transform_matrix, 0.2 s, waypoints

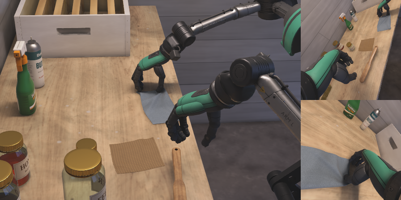R 486 -413 895, -1 -1 -100, 98 -20 -1, 46, tips 16 16 124, 21 78 125, 4 75 125, -12 76 122, -28 77 109. L 445 147 1098, 1 0 -100, -77 64 -1, 32, tips 15 -23 124, 21 -71 125, 4 -71 125, -12 -71 122, -27 -73 109. Camera 624 927 1664, -9 -85 -52, -100 9 2
right matrix: 0.203 0.979 -0.012 0.486 0.979 -0.203 -0.007 -0.413 -0.009 -0.010 -1.000 0.895; gripper: 0.046; thumb: 0.016 0.016 0.124; index: 0.021 0.078 0.125; middle: 0.004 0.075 0.125; ring: -0.012 0.076 0.122; little: -0.028 0.077 0.109
left matrix: -0.639 -0.770 0.006 0.445 -0.770 0.639 -0.004 0.147 -0.001 -0.008 -1.000 1.098; gripper: 0.032; thumb: 0.015 -0.023 0.124; index: 0.021 -0.071 0.125; middle: 0.004 -0.071 0.125; ring: -0.012 -0.071 0.122; little: -0.027 -0.073 0.109

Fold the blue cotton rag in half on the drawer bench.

right matrix: 0.178 0.984 -0.017 0.485 0.984 -0.178 -0.007 -0.415 -0.009 -0.015 -1.000 0.892; gripper: 0.041; thumb: 0.016 0.022 0.123; index: 0.021 0.076 0.125; middle: 0.004 0.073 0.124; ring: -0.012 0.071 0.122; little: -0.028 0.072 0.109
left matrix: -0.638 -0.770 0.006 0.446 -0.770 0.638 -0.004 0.147 -0.001 -0.007 -1.000 1.097
